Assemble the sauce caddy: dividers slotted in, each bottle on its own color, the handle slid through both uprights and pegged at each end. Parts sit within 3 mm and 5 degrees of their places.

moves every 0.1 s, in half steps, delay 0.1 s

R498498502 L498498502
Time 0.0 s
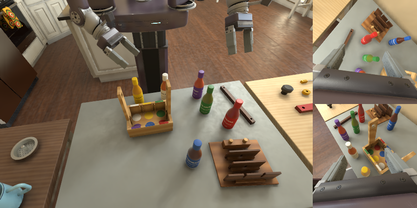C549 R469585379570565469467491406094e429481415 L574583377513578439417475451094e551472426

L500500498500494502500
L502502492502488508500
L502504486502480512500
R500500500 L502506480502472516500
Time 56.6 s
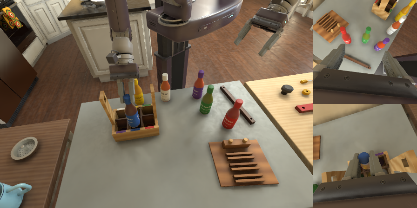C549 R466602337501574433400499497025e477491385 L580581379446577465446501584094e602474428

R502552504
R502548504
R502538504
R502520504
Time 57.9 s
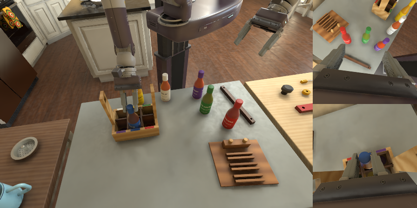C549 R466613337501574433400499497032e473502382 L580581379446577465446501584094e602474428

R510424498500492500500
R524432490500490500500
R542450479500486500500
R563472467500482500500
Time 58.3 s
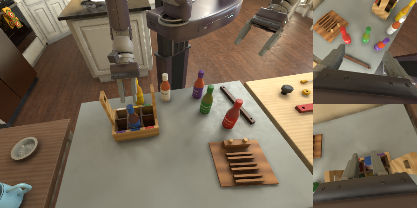C549 R468599336504574433400499493032e479489385 L581581380446577465446501584094e602474428

R581488461500478498500
R591496456498476498500
R589494456498478500500
R573490465498484500500
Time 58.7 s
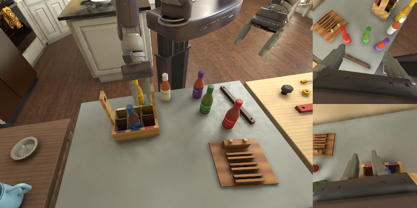C549 R484596328513575435402499479032e488486380 L581581379446577465446501584094e602474428

R554488477500488498500
R530492491
hold
hold
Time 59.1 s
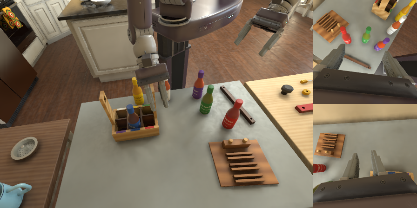C549 R495594322519575436404499470032e494485377 L581581379446577465446501584094e602474428

hold
B499498499
B495491497
B489480495
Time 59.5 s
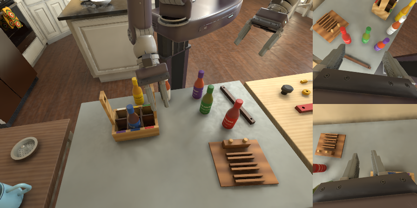C549 R495594322519574436405499470032e494485377 L580581379446577465446501584094e602474428

R492500500 B482470492
B477461489
B473454486
B470448485
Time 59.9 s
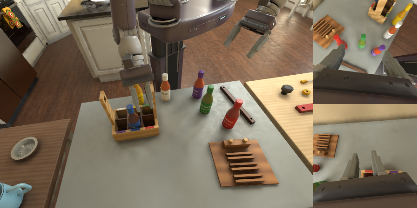C549 R479594322518574436404499472032e478485376 L566581377445576466448501586094e588474425

B467444484
B466443484
B466443484
B468445484
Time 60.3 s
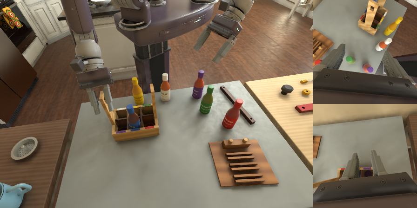C549 R446594321515574435403500477032e449485376 L535581373444577469452501588094e560474419

B471450485
B474456487
B479464490
B484472492
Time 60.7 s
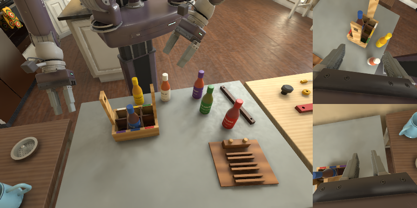C549 R418594323513574434402500481032e421485377 L509581370443577471456501590094e534474416

B490483495
B496493498
hold
hold
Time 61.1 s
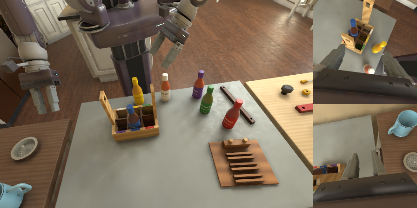C549 R403594324512574434401500483032e410485378 L495581370443577472458501591094e524474415

hold
hold
hold
hold
